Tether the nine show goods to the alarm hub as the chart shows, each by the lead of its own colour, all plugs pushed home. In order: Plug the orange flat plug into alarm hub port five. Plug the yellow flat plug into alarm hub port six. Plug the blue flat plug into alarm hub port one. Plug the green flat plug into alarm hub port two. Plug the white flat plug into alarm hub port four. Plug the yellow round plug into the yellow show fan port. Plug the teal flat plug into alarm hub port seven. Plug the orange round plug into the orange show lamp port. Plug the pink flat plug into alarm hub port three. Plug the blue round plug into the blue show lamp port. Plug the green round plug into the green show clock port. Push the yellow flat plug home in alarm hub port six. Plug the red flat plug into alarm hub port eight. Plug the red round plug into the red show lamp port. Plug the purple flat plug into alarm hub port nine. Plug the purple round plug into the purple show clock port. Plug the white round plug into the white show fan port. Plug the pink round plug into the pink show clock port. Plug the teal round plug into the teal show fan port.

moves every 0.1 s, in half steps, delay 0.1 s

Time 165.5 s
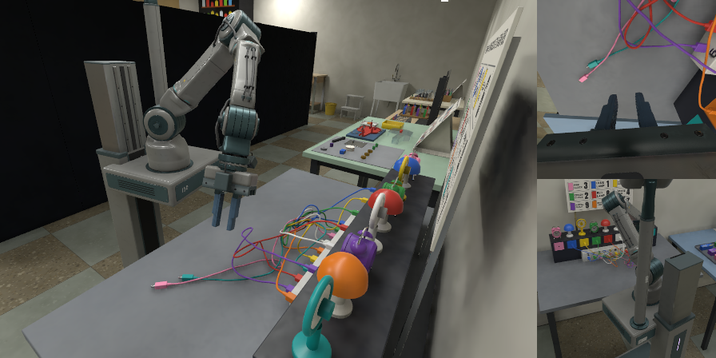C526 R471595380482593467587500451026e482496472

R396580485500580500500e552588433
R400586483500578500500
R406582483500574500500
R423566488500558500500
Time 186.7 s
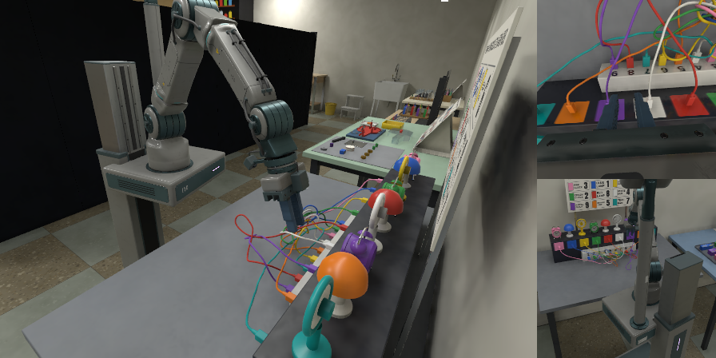C526 R522587383529594481556500583023e456483449

R589500628
R589500628
R589500628
R589500628499500501500
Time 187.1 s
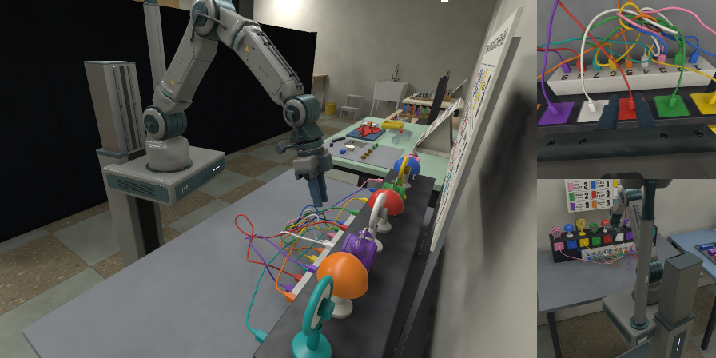C526 R538587406529594481556500583023e463483460

R589500628
R590500626
R590502620
R594502616500500497500
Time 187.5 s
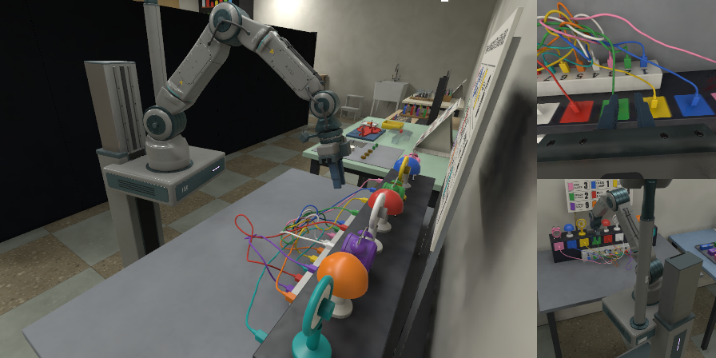C526 R556587433528594481556501583023e472486476

R597504610
R598504603497500497500
R601508597497500497500
R600512583498500496500
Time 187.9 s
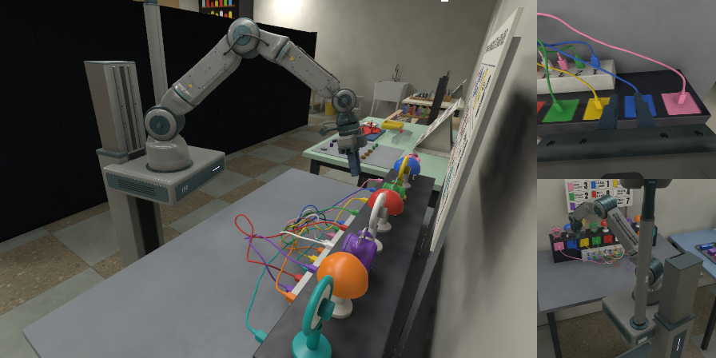C526 R578588459529594480556501583023e485498491

R597516564
R580518532
R561518508
R532512495500500497500
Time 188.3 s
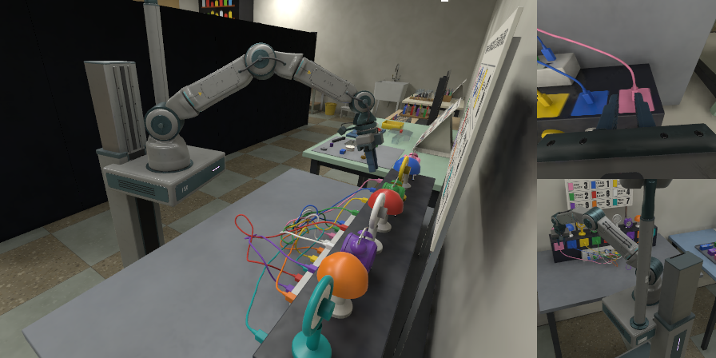C526 R597591471530593479556501583023e496515493

hold
R500498500
hold
R501502499
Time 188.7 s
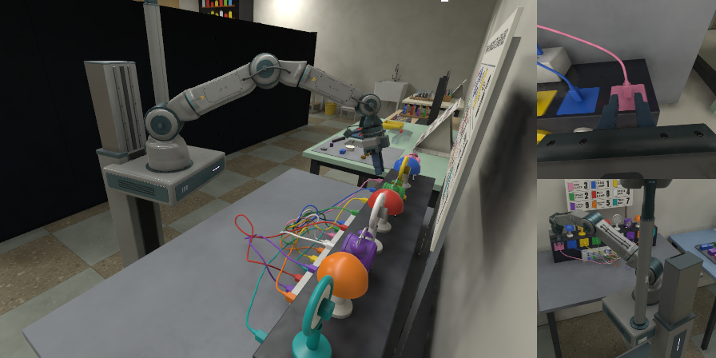C526 R599592470531593479556500583023e497516493

R505510494500498500500
R510520493
R510528493
R506526497
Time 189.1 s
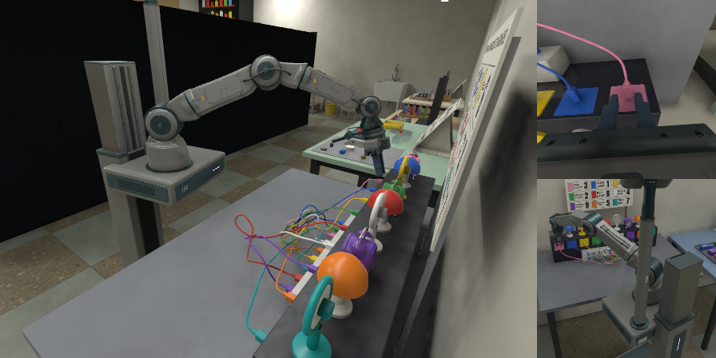C526 R601595469531593479556500583023e499519492

R501522499
R500520500
hold
R500504500
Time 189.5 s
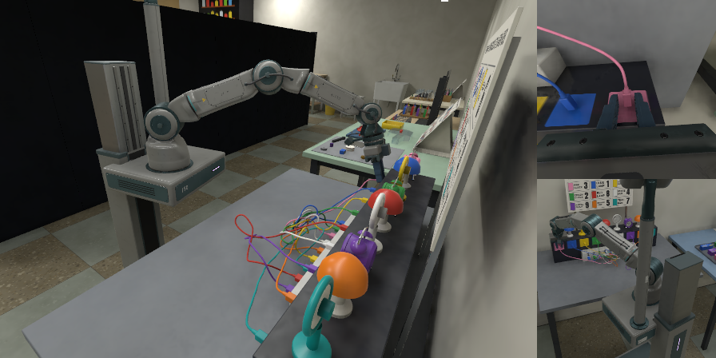C526 R601599469531593479556500583023e499521491

hold
R500500500500500500477
hold
hold
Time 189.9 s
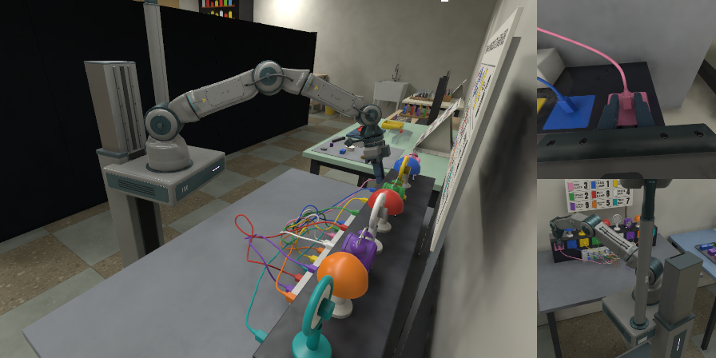C526 R601600469531593479556500583012e499521492

hold
hold
hold
R504498496502498504500
R507498493504498507500
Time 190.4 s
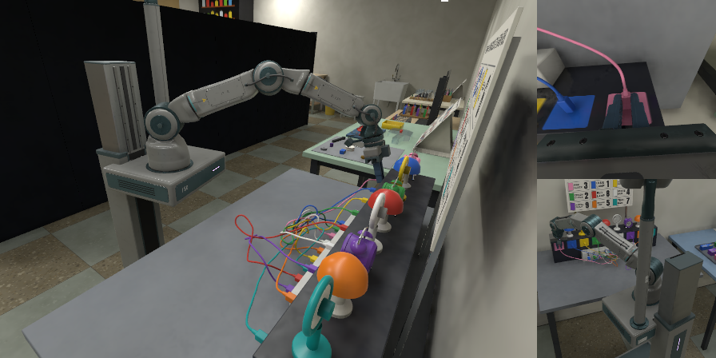C526 R601600469531593480555500583012e499521492

R508498491503498506500
R511498491
R511500491
R510500493500500497500
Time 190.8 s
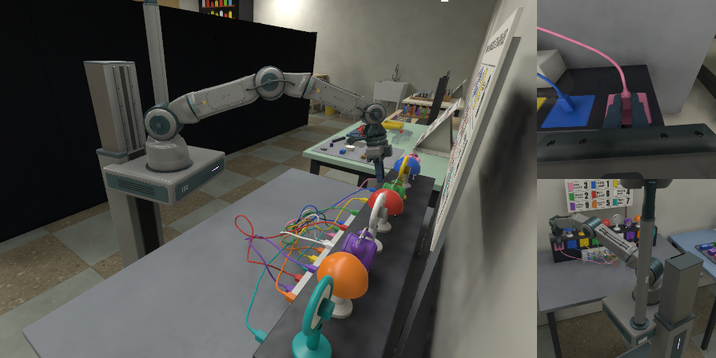C526 R601599469526595482555501584012e501525489

R503500497
R496500502
hold
hold
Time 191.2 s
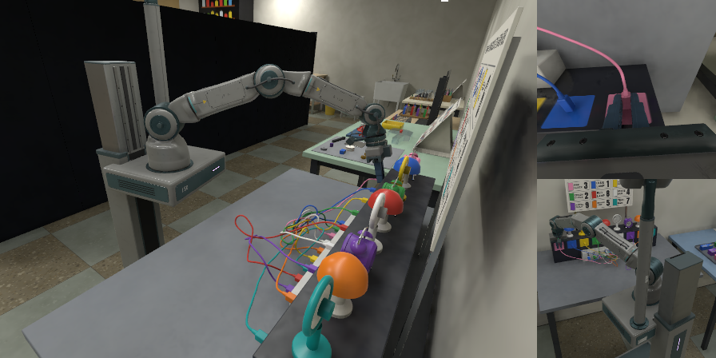C526 R601599469528594482554500584012e500524489

hold
R496498499500500500515
R496498499500500500514
R499498501
hold
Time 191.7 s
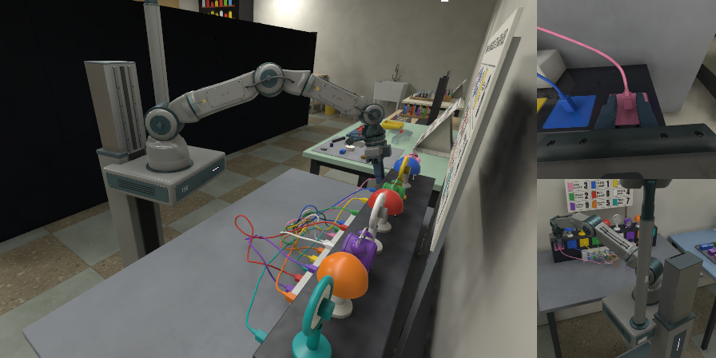C526 R601599469528594482554500584026e500522489

R493494507
R476476513500502503500
R454458517
R431448512503502503500e453412521
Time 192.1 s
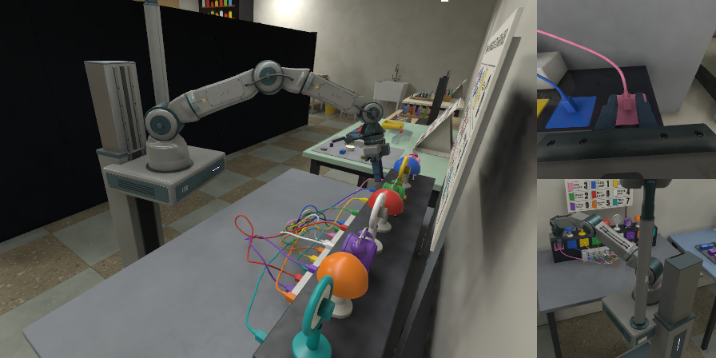C526 R599597470527595482555500584026e499520491

R409452489504502504514
R393464457504502507500
R383476434504502507500
R379482427503500506500
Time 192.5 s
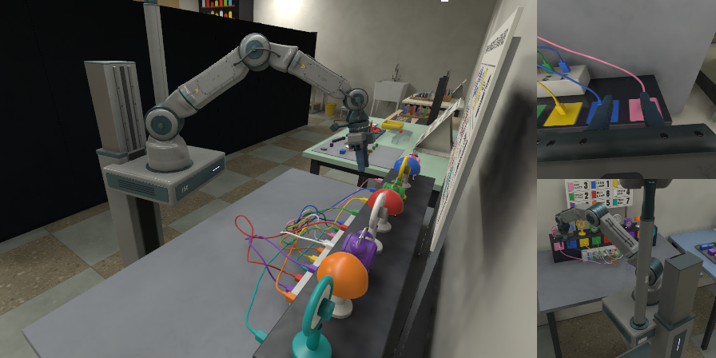C526 R581588468525596484556500583040e487500492

R379482430503500506500
R379482430504500507500
R382482430504500507500
R383482431504500507500
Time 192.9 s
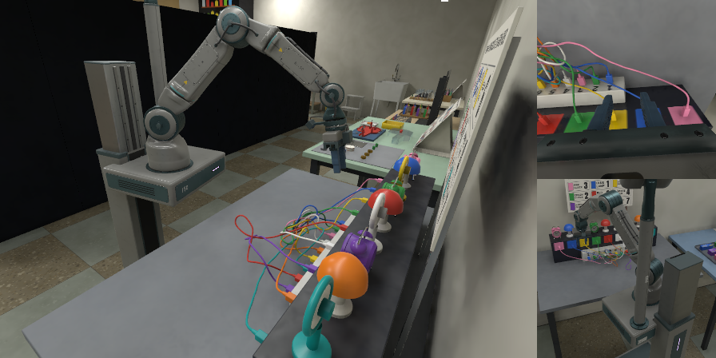C526 R556585453521597486556500583040e471485485

R399484444
R425488457502500504500
R455494474502500504500
R481498488
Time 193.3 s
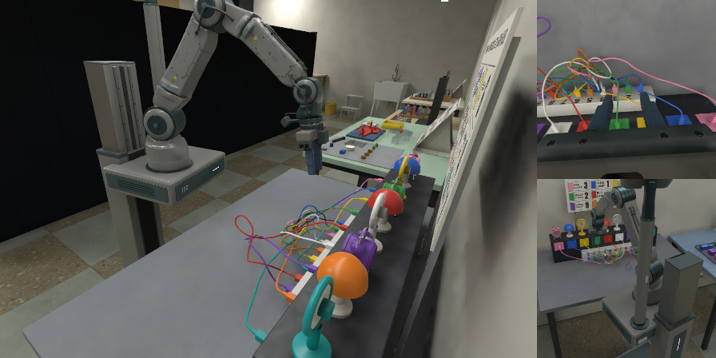C526 R535581440518598488556500583040e457476478

hold
hold
hold
hold
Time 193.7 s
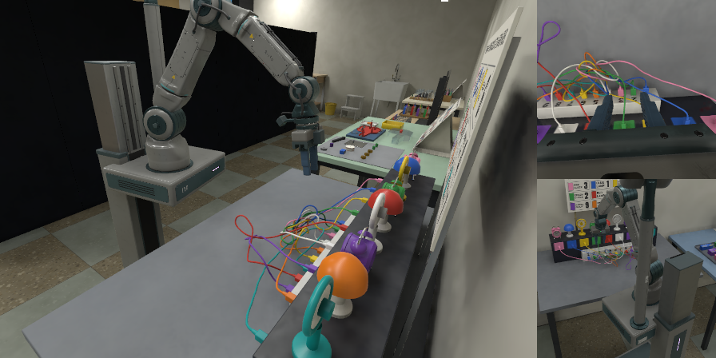C526 R533581440517598489556500583040e457476478

hold
hold
hold
hold
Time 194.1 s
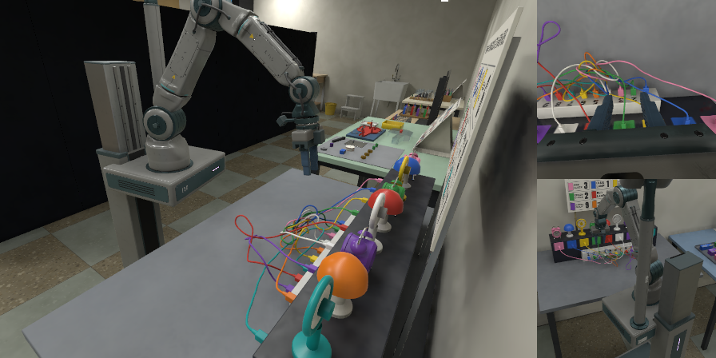C526 R533581440517598489556500583040e457476478

hold
hold
hold
hold
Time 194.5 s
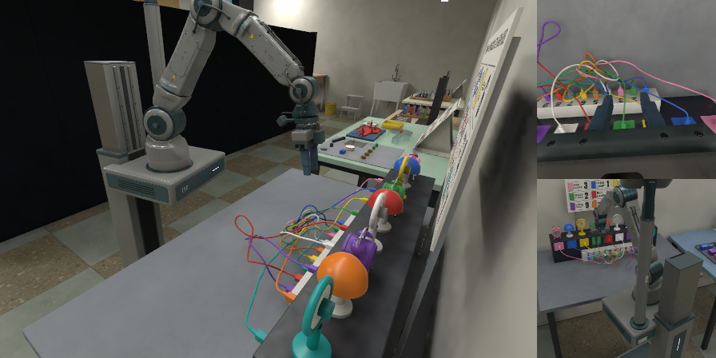C526 R533581440517598489556500583040e457476478

done
